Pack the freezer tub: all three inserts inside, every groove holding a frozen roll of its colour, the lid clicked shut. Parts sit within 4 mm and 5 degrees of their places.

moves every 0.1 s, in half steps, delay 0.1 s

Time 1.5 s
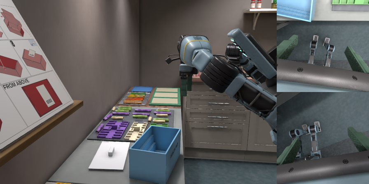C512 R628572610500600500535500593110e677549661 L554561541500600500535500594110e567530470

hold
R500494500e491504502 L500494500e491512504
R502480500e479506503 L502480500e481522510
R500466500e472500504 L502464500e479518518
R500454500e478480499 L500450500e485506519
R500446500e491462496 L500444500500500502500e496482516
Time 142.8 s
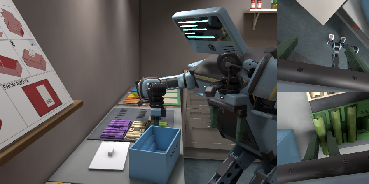C512 R523615562500600500514500599019e510573638 L569573448500600500463500593110e635546420

hold
R500502500
R500508502
R500516502
R501528502
R502536500
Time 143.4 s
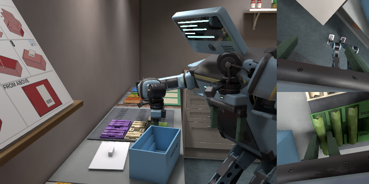C512 R523618562500600499513501599019e510574638 L569573448500600500463500593110e635546420

R500532500
R500520500
R500510500
hold
hold
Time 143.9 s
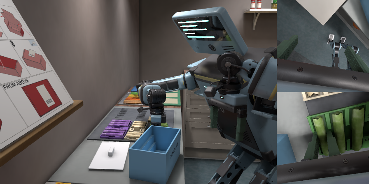C512 R523624562500600499514501599019e511577639 L569573448500600500463500593110e635546420

hold
R500500500502500500506
hold
R500500500
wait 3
R500482500
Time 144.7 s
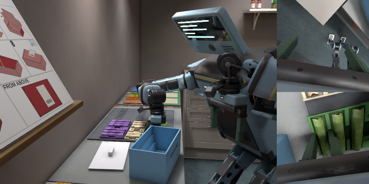C512 R523624562500600500514500599025e511577639 L569573448500600500463500593110e635546420

R500462502
R499450512500508500500
R497450532500520500500
R493468566500538500500
R487490600500558500500e533484606
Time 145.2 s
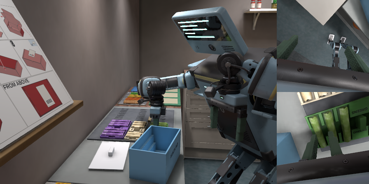C512 R522613567500600500524500597025e510573641 L569574448500600500463500593110e635546420

R486500622500570500500e552480629
R488500631500576500500e571476636
R491498634500578500500e588470632
R491500634500578500500
R491500634500578500500
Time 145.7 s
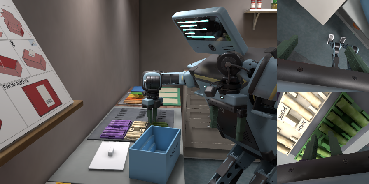C512 R519613601500600499580501560025e527567675 L569573448500600500463500593110e635546420

R493500634502578500500
R494500630502576500500
R497500620500570500500
R497500590500552500500
R497502555502532500500e547488517
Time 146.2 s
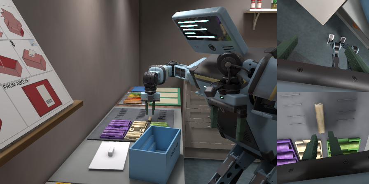C512 R518613635499600499600501494025e559554699 L569573448500600500463500593110e635546420

R498502524502514500500e521500507
R498500508
hold
R500500500500500500500
R500502500
R502510499
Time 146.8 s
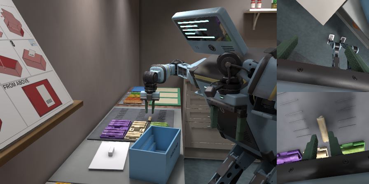C512 R517613640499600500599501484025e566552701 L569573448500600500463500593110e635546420

R502522499499498498500
R502538499498496500500
R500548500
R500542500
R500528500
